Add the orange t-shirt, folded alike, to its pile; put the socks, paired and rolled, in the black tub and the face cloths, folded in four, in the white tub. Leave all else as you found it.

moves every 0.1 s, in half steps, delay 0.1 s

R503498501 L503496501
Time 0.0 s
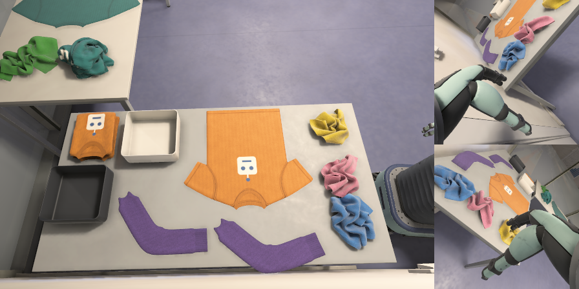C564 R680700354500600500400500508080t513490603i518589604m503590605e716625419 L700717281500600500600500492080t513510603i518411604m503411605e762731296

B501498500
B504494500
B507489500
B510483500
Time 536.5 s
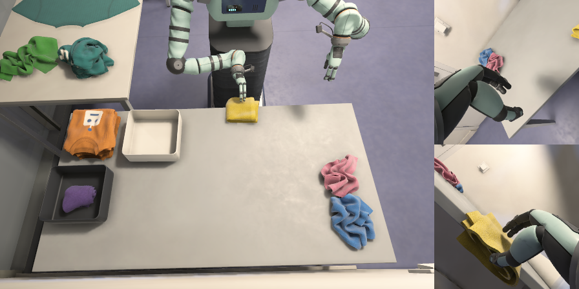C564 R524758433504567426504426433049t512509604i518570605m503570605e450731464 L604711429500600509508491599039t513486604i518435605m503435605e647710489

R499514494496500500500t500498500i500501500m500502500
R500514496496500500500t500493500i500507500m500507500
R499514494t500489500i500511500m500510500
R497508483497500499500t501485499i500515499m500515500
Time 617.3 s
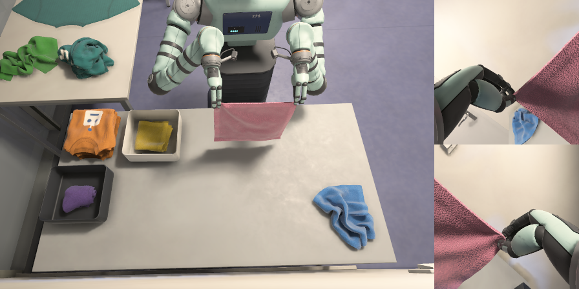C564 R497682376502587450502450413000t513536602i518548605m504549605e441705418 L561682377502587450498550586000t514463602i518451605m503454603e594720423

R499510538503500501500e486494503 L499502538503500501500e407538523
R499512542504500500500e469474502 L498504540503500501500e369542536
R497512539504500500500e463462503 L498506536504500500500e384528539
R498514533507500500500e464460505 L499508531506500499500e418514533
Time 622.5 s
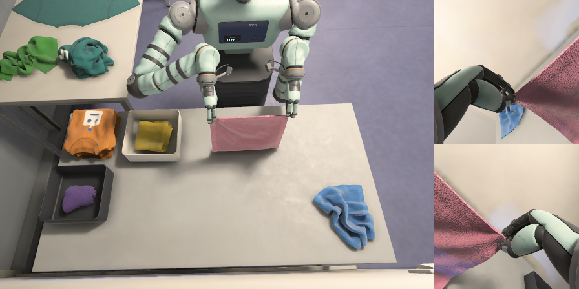C564 R493698372501593463502463407000t513536602i518548605m504549605e425698410 L557695373501593463498537593000t514463602i518451605m503454603e566733424

hold
hold
hold
hold
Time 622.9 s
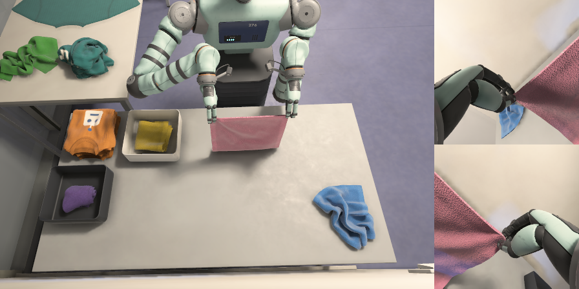C564 R493698372501593463502463407000t513536602i518548605m504549605e425698410 L557695373501593463498537593000t514463602i518451605m503454603e566733424

hold
hold
hold
hold
hold
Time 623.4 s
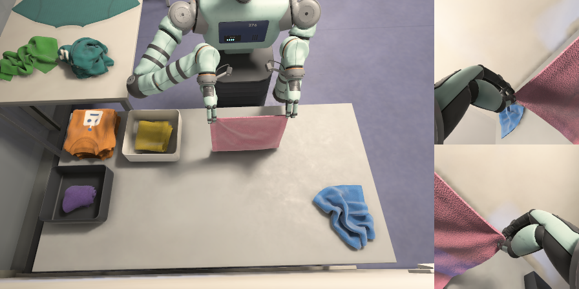C564 R493698372501593463502463407000t513536602i518548605m504549605e425698410 L557695373501593463498537593000t514463602i518451605m503454603e566733424

hold
hold
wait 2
R501506490503500501500 L503506489503500501500e534500492
R502516476505500501500 L502516476504500500500e564500487
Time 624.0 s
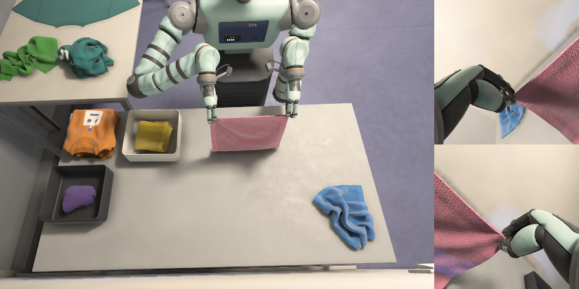C564 R492699371501593463502463407000t513536602i518548605m504549605e425699410 L556696372501593464498536593000t514463602i518451605m503454603e568733424

R503522468506500499500 L503522468507500500500e566498487
R503522468506500499500 L503522468507500500500e559496490
R502522471505500501500 L501522469505500501500e563492489
R502522471505500501500 L503522468505500501500e559492490
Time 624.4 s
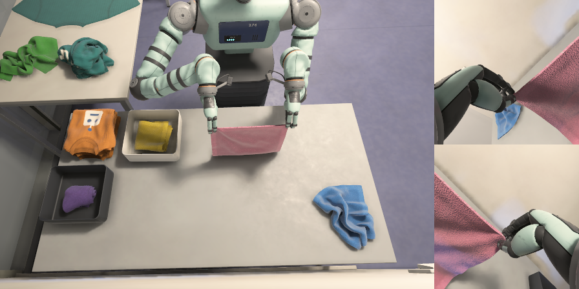C564 R493704363501595468502468405000t513536602i518548605m504549604e426704411 L557701365501595468497532595000t514463602i518451605m503454603e581733421

R503522468506500499500 L503522468507502500500e548490491
R502524467506500499500 L503524468507502500500
R502524467507500500500 L502524467505500501500
R502526467507500500500 L502524467505500501500
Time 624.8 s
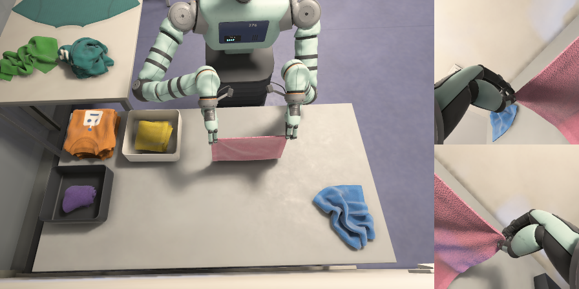C564 R493711356501597474502474403000t513536602i518548605m504549604e428706411 L557708357501596474497526596000t514463602i518451605m503454603e589731420

R502526467504500500500 L502526467507500500500
R502526467504500500500 L502526467507500500500
R502526467507500500500 L502528467505500501500
R501528465507500500500 L501528465505500501500
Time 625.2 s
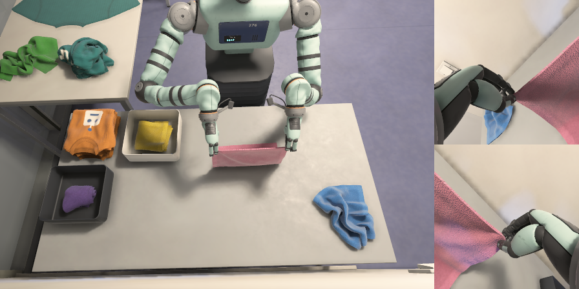C564 R493717348500598479502479402000t513536602i518548605m504549604e430707410 L557714349500598479497521598000t514463602i518451605m503454603e593729419

R500530463506500499500 L502528464507500500500
R501530462506500499500 L502530464506500499500
R502530464507500500500 L500530463504500500500
R502528467505500501500 L502528467505500501500
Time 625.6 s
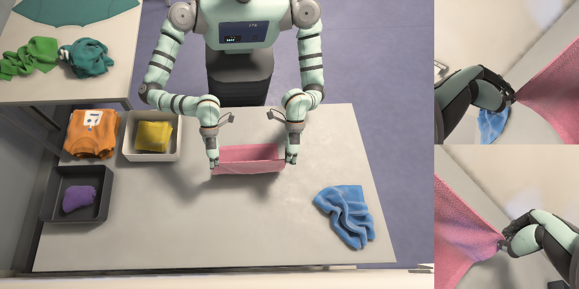C564 R493725339500599485502485401000t513536602i518548605m504549604e434708409 L557722341501599484497516599000t514463602i518451605m503454603e594726417

R501516481 L502516480
hold
L499496503
R499494503
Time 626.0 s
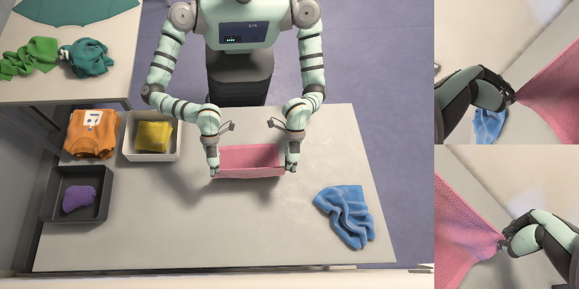C564 R494727336500599486502486401000t513536602i518548605m504549604e435709408 L558724338500599486497514599000t514463602i518451605m503454603e594725416

Le510494497
L499496503e532478491
L499496503500502500500e552460486
Le560446484
